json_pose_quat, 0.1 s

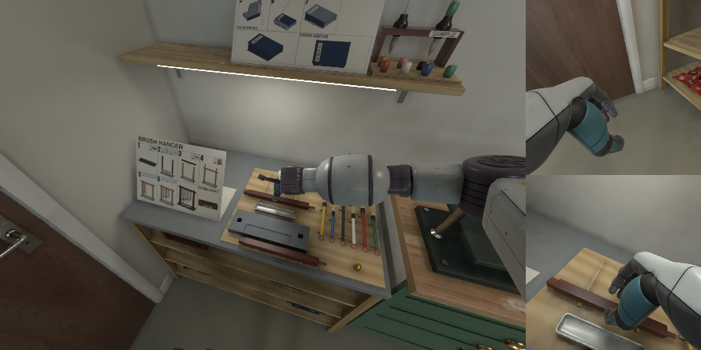R 699 -83 873, 7 21 -98, 95 -32 0, 33, tips 21 31 153, 30 84 155, 6 84 154. L 215 323 365, 25 1 -97, -25 -97 -7, 40, tips 21 -27 153, 30 -88 154, 6 -88 155. Base. Camera 132 -3 1536, 72 -2 -70, -3 -100 0
{"right": {"position": [0.699, -0.083, 0.873], "rotation": [0.065, -0.807, -0.581, -0.087], "gripper": 0.033, "thumb": [0.021, 0.031, 0.153], "index": [0.030, 0.084, 0.155], "middle": [0.006, 0.084, 0.154]}, "left": {"position": [0.215, 0.323, 0.365], "rotation": [0.020, -0.983, 0.128, -0.127], "gripper": 0.040, "thumb": [0.021, -0.027, 0.153], "index": [0.030, -0.088, 0.154], "middle": [0.006, -0.088, 0.155]}, "base": [0.000, 0.000, 0.000]}

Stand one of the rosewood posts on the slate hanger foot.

{"right": {"position": [0.699, -0.082, 0.856], "index": [0.030, 0.085, 0.155], "middle": [0.006, 0.085, 0.154]}, "left": {"position": [0.215, 0.324, 0.365], "thumb": [0.022, -0.027, 0.153], "index": [0.030, -0.088, 0.155], "middle": [0.006, -0.088, 0.154]}}
